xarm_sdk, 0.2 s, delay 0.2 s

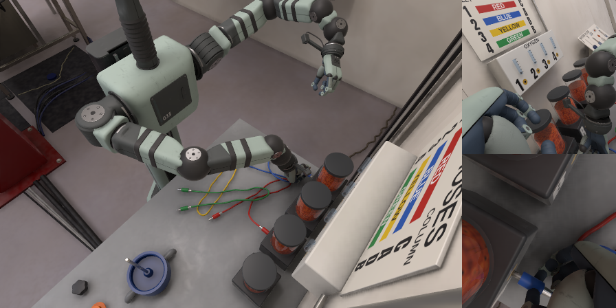R 559 200 33, 41 82 -41, -6 -42 -90, 2, tips 14 28 90, 16 48 92, 6 38 52, -9 37 47. L 467 303 284, -2 -53 -85, -76 57 -33, 14, tips 14 -21 90, 14 -58 92, 6 -36 63, -8 -34 55. Base. Camera 675 -316 861, -38 40 -83, 75 66 -3
right.set_servo_cartesian([559.4, 199.7, 33.3, -114.4, -7.0, -23.2])
right.set_gripper_position(24)
right.move_thumb(13.8, 28.0, 90.1)
right.move_index(15.8, 47.8, 91.6)
right.move_middle(5.6, 38.0, 52.1)
right.move_ring(-8.6, 36.7, 46.6)
left.set_servo_cartesian([467.1, 302.9, 284.2, -158.7, -24.4, -135.9])
left.set_gripper_position(146)
left.move_thumb(13.9, -20.9, 90.3)
left.move_index(14.4, -58.3, 91.7)
left.move_middle(5.6, -36.4, 62.5)
left.move_ring(-8.4, -33.7, 55.1)
base.move(0.0, 0.0, 0.0)

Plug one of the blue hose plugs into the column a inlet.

right.set_servo_cartesian([566.5, 199.5, 34.4, -114.5, -7.0, -26.7])
right.set_gripper_position(0)
right.move_thumb(16.9, 44.9, 80.2)
right.move_index(18.9, 30.8, 80.7)
right.move_middle(5.6, 38.0, 52.0)
right.move_ring(-8.6, 36.8, 46.6)
left.set_servo_cartesian([467.3, 302.8, 284.2, -158.7, -24.4, -135.9])
left.move_thumb(14.2, -20.5, 90.3)
left.move_index(14.1, -58.6, 90.9)
left.move_middle(5.6, -36.5, 61.9)
left.move_ring(-8.3, -33.7, 55.2)
base.move(0.2, 0.0, 0.0)
